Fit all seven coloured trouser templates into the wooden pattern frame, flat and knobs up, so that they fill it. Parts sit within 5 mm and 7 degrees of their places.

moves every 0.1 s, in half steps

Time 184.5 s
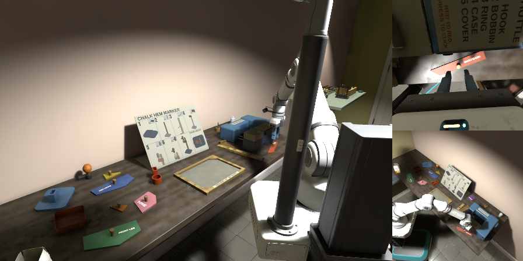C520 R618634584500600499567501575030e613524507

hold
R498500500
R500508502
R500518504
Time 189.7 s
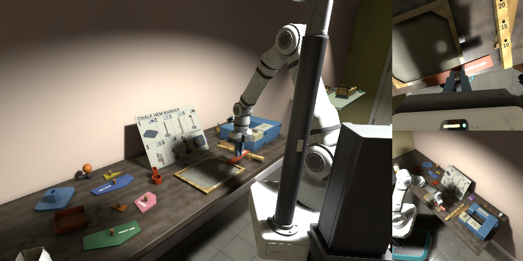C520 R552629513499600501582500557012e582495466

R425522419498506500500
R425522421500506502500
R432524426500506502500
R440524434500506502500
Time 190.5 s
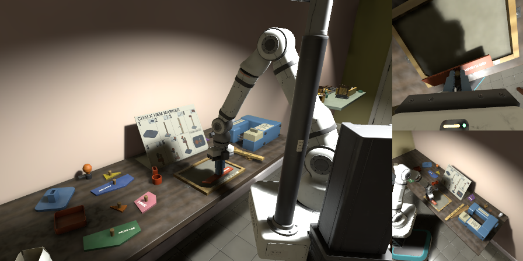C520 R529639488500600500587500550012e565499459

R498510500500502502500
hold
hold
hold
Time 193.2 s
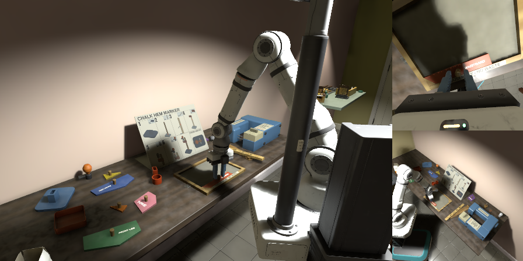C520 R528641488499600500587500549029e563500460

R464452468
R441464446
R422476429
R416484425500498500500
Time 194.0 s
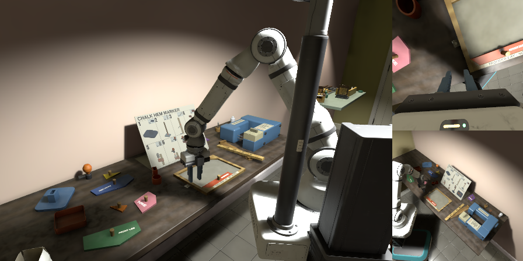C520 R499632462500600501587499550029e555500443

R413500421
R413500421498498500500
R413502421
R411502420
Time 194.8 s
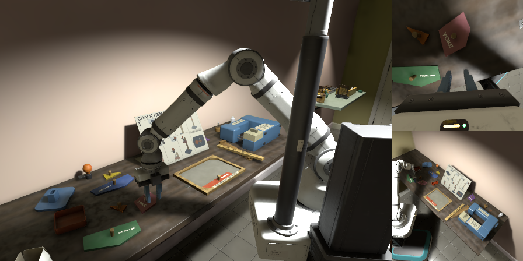C520 R463632430500600501586499551029e535515428

R413508423500498500500
R415508423
R420508429
R430510438
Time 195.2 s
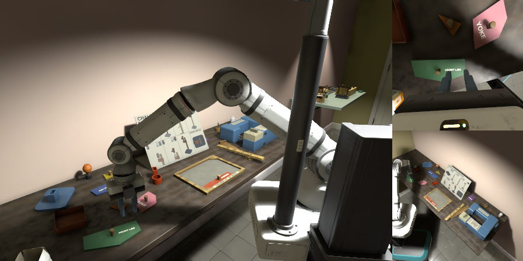C520 R445634414501600501585499552029e524528420

R445512451498498500500
R458514461
R475514476
R487512489
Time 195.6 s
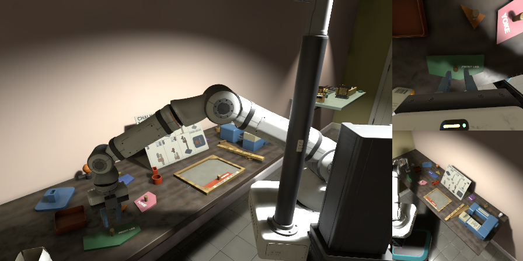C520 R436637406501600500585499553029e519538415

R496508498
hold
R500500500
hold
R500502500
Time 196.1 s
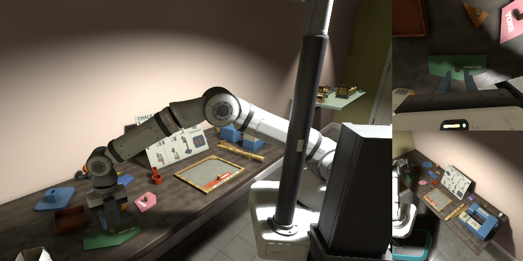C520 R435638405501600500585499553029e518539415

R500510500
R500518500
R500528500
R500534500
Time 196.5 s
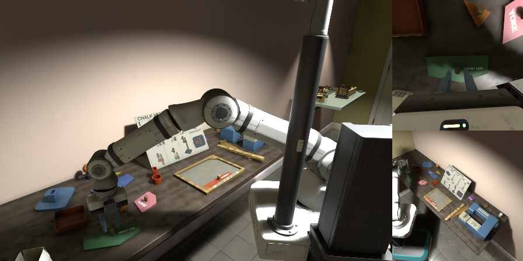C520 R435642405501600500585499553029e517541415

R500532500
R498524500
R500516500
R500508500
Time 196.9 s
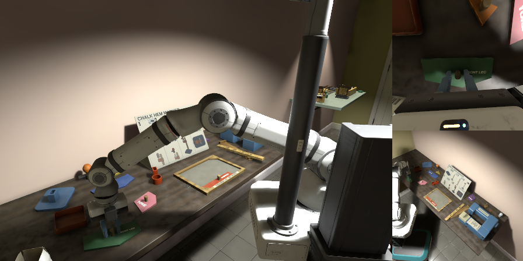C520 R435647405501600500585499553029e516544415

R500502500500500502500
R500500500500500502493
hold
R500500500500500500493
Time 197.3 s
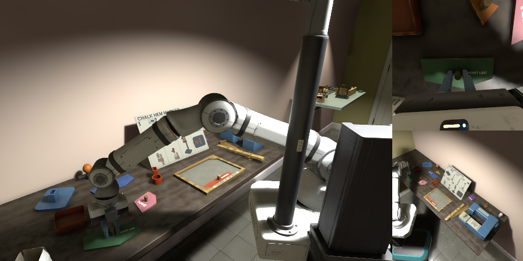C520 R435648405500600500585500553022e516544415

R500500500500500500493
hold
R500500500500500500494
hold
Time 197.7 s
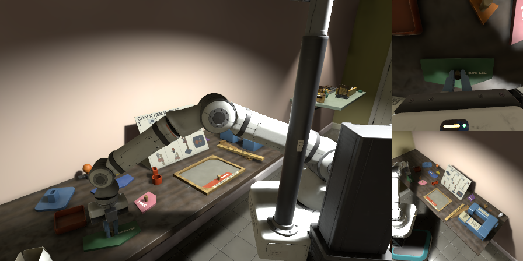C520 R435648405500600500585500553014e516544415

R500500500500500500495
hold
R500500500500500500495
R500500500500500500504
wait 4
R502488502
R504476504
R513460519
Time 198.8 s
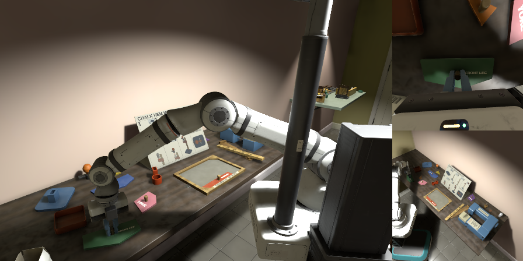C520 R435645405500600500585500553013e517542415

R526452538500498500500
R538452564500496500500
R551462581500494498500
R559472592500494498500
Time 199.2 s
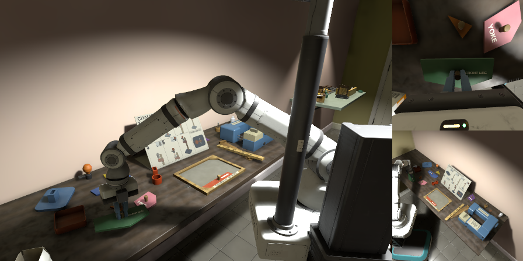C520 R442637417500600500583500555013e523530421

R560480594500492500500
R562484596500492500500
R562488596500492500500
R560492596500492498500
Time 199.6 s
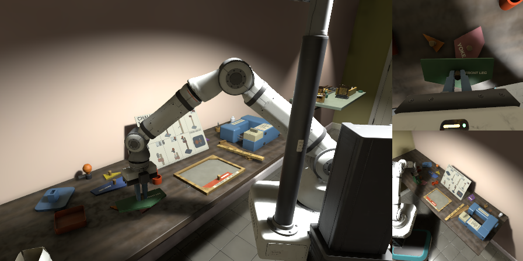C520 R455633436500600499580501560013e531519431

R560494594500492498500
R560496596502492500500
R562496596502492500500
R562496596500492500500
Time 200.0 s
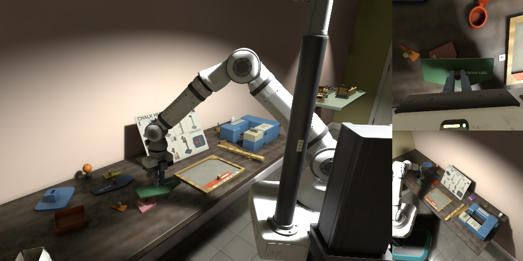C520 R468632456500600500577500564013e538513441

R560498594500492500500
R560500594500492498500
R562502596502492498500
R560502596502494500500
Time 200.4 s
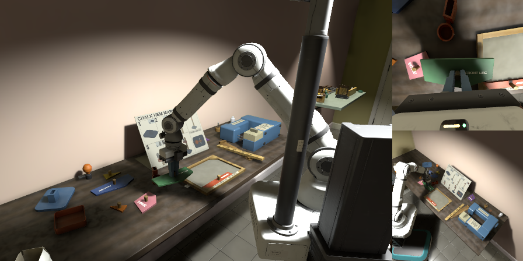C520 R481632476500600499573501569013e544510451

R562504594500494500500
R560504594500492500500
R560508594502492500500
R557510588502492500500
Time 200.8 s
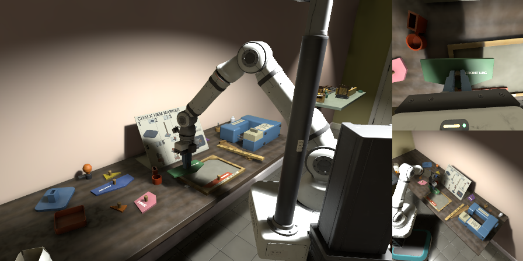C520 R493633495499600499569501572013e550509461

R551514577500492498500
R538520560500492498500
R527524546502494500500
R515522525502494500500
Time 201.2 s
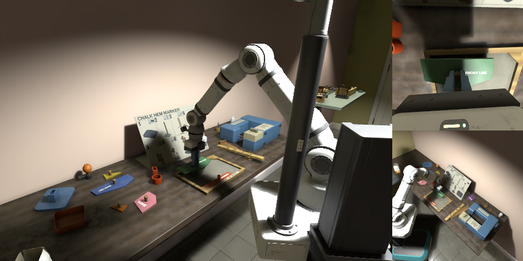C520 R502637508500600499565501576013e553511469

R507516510
R500510500
hold
hold
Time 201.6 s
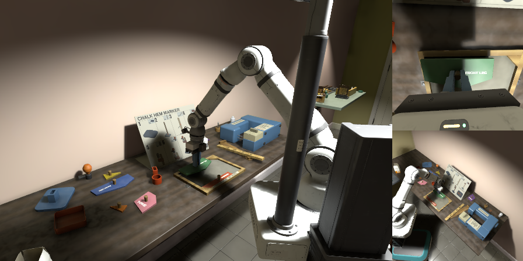C520 R503640509500600500564500577013e552512470

R500498500
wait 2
R500508500
R500514500
R500518500
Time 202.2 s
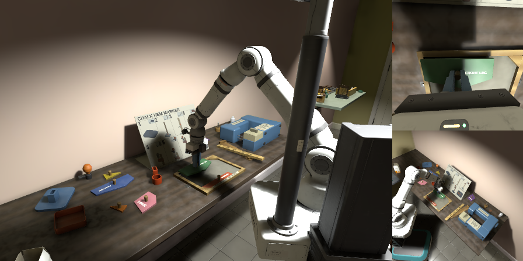C520 R503641510500600500564500577013e552513471

R500514500
R500512498
R500510500
R500510500
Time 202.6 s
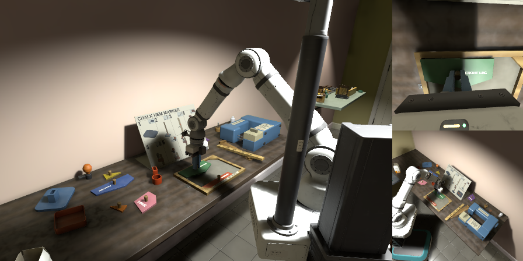C520 R503644509500600500564500577013e550515471

R500508500
R498506500
R496504500
R496502500
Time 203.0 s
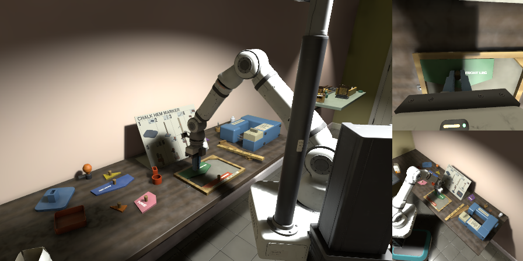C520 R503646509500600500564500577013e550516472

R498500500500500500517
R498500500
hold
hold
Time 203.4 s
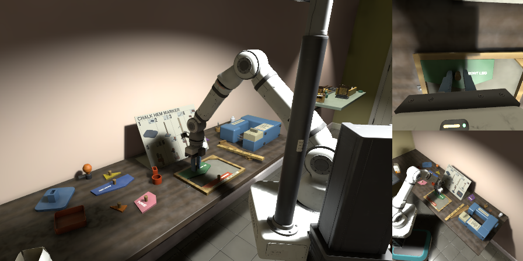C520 R502646509500600499564500577030e549516472

hold
hold
R500490500
R500476498
R496460494
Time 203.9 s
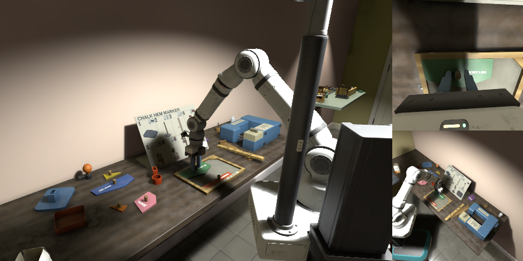C520 R502644509500600500564500577030e550515471

R487452483
R468454462
R454464441
R442476428500498500500
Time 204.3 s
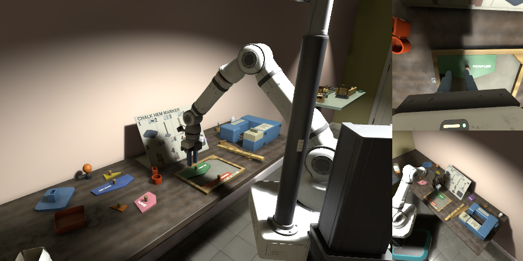C520 R496635502500600500564500577030e551510465

R439482424
R437488424
R437490422
R437494422
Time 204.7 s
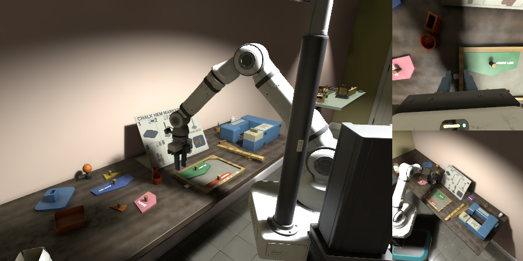C520 R483632487500600500563500578030e545511456

R437494422
R437496422498498500500
R437498422
R437500422
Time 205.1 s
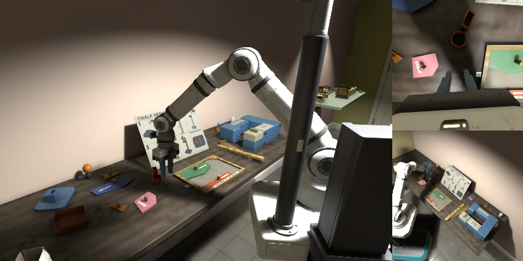C520 R472631473501600500562500578030e539514448

R439502424
R440508426500498500500
R444514432
R455520445
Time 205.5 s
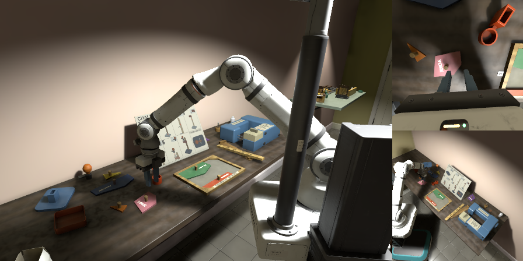C520 R458633456501600500562499579030e532520441

R468526460
R483524479
R493520492
hold
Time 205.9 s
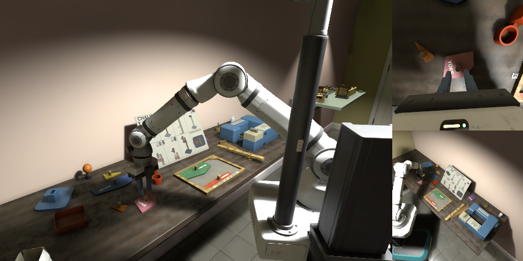C520 R453637450501600500562500579030e527524438

hold
hold
hold
hold
R500510500
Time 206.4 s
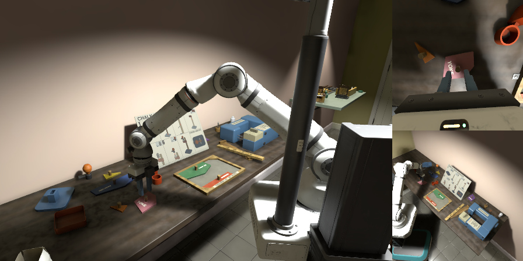C520 R453638450501600500562500579030e527524439

R502520500
R502530500500498500500
R500532502
R500530502
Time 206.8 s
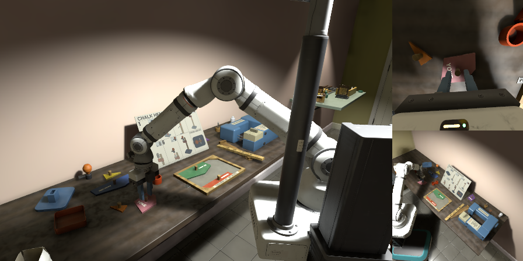C520 R453643450501600500561500579030e526527439

R500526500
R500516500
R500508500
R500504500
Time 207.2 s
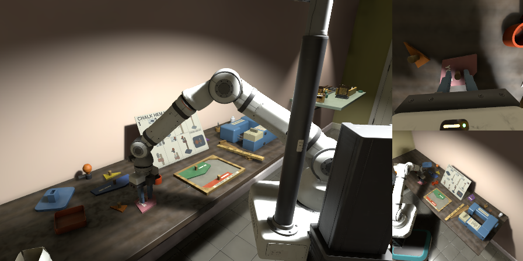C520 R453647450501600500561500579030e524529439

R500502500500500500493
hold
hold
R500500500500500500493
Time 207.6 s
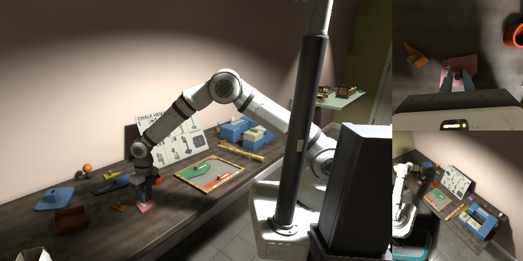C520 R453647450501600500561500579018e524529439

hold
R500500500500500500494
hold
R502500500500500500495
hold
R500500500500500500495
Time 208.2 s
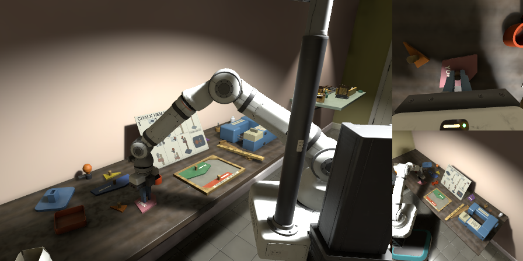C520 R453648450501600500561500579012e524529439

R500500500500500500504
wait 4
R500488500
R502476502
R515458511500498500500
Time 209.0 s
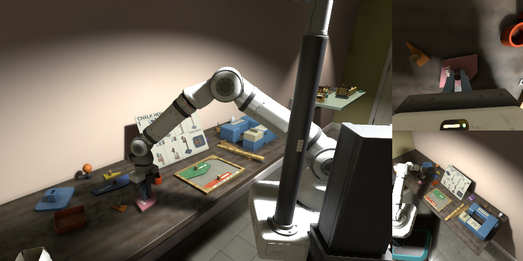C520 R454645450501600500561500579013e525528439

R531446524500494500500
R554448541500484500500
R573460555500472500500
R584476565500466500500
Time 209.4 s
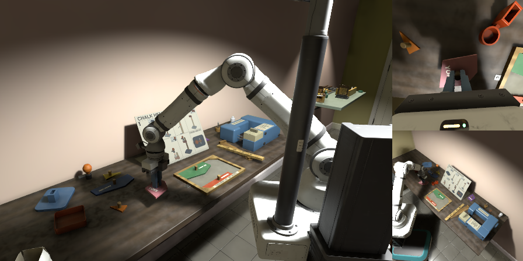C520 R464636458500600500552500586013e534518442

R588486567500462500500
R588494567500462500500
R588498567502462498500
R586500571502460498500
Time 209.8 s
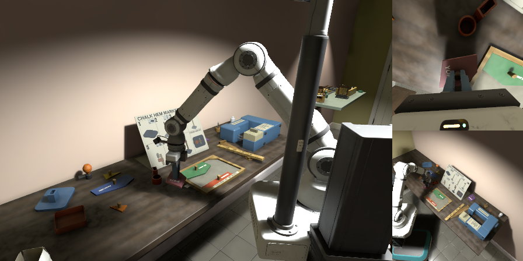C520 R484634474500600500524500597013e544509449

R582500575500460498500
R577498579500460500500
R575500581500460500500
R573498585502460500500
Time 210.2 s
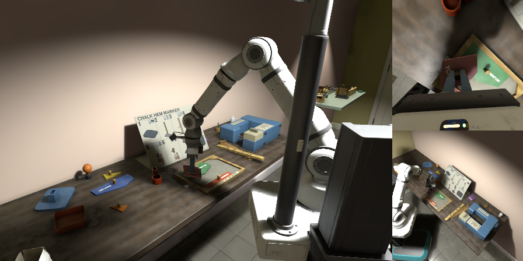C520 R500634490500600499495501600013e553506457

R569500586502462498500
R565500590502462498500
R561500592500460500500
R560500594500460500500
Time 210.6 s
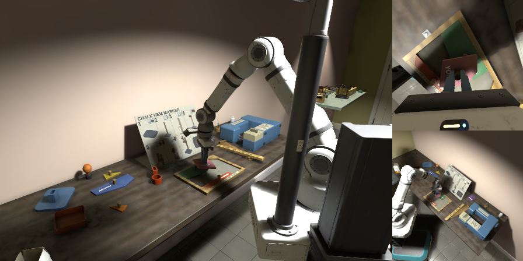C520 R512634506500600499471501596013e559505466

R558502594500460498500
R555508587502460498500
R549512579502460500500
R540516561500462500500
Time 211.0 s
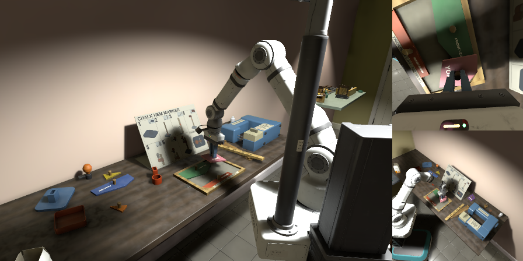C520 R525636526500600499442501582013e564508476

R527520544500466500500
R515520525502474498500
R505518510502482500500
hold
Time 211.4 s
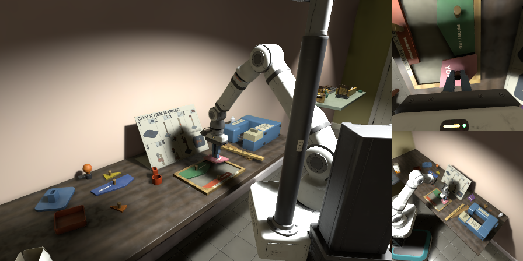C520 R527640530500600499429501571013e565511481

R500502500500498500500
R500500500
hold
hold
R500506500
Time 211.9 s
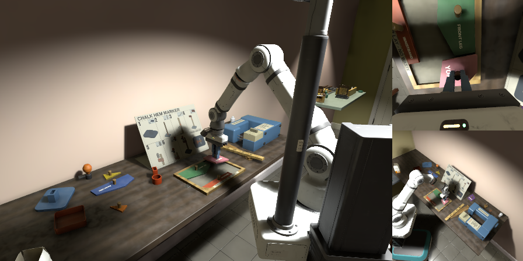C520 R527640530500600499429501571013e565512481

R500514500
R500516500
R500514500
R500512500
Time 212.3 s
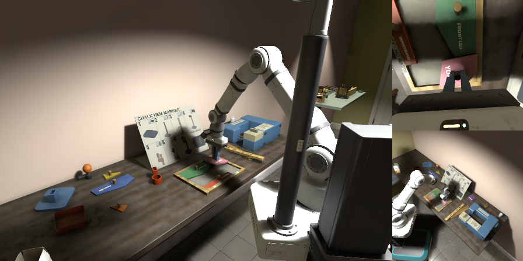C520 R527643530501600499429501571013e564513483

R500510500
R500510500
R500510500
R500508502
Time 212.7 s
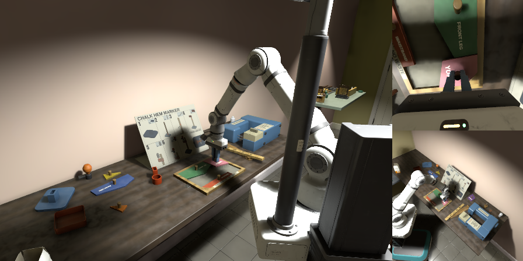C520 R527645530500600499429501571013e563514484

R500504502
R500502502
R500500500500500500517
hold
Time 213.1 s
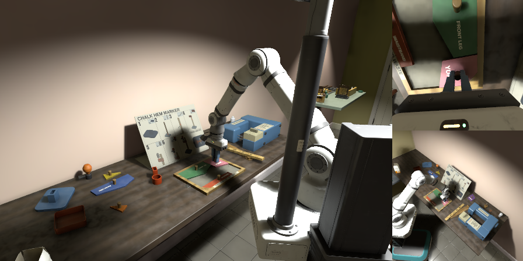C520 R527646531500600499429501571014e563515484

hold
R500500500
hold
hold
R500490498
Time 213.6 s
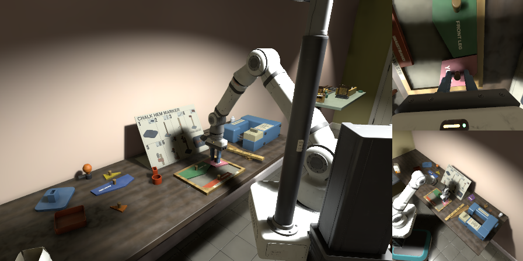C520 R527646531500600499429501571030e563515484

R500480498
R500470500500498500500
R500466500500494500500
R500462500500488500500
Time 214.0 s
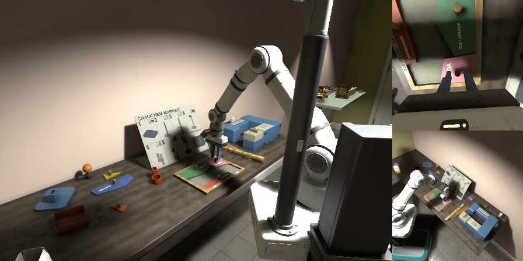C520 R527641531500600499428501570030e564512482

R500462500500480500500
R500464500500476500500
R500466500500476500500
R500472500500482500500
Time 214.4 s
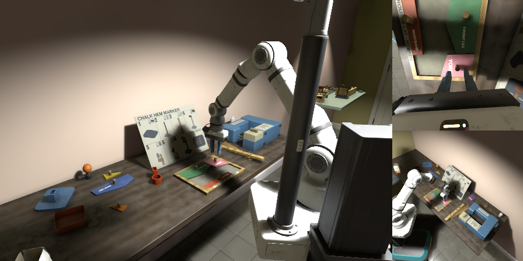C520 R527633531500600499418501558030e567508479

R500478500500488500500
R500488500500494500500
hold
hold
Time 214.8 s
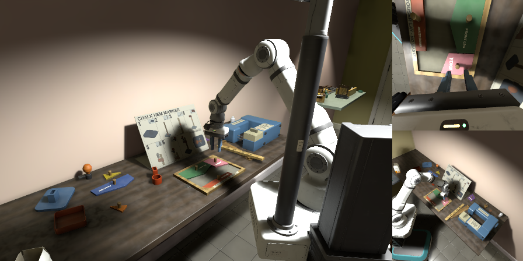C520 R527630531500600499415501553030e568507477

hold
B502500504
B506500514
B512500531
B519501551
